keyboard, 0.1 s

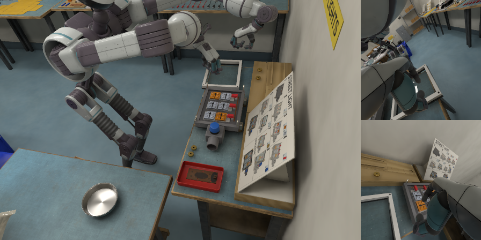R 69 812 1128, 1 100 -3, 52 -4 -85, 26, tips 24 24 134, 25 87 135, 8 54 93. L 260 838 1360, -2 100 0, 97 2 -24, 14, tips 25 -33 133, 26 -80 135, 9 -54 92. Base. Camera 1769, -8 71 70, 99 12 0

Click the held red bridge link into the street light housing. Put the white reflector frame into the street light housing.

R> a8 f1 w18 q5 x9 thumb 0 3 0 L> f11
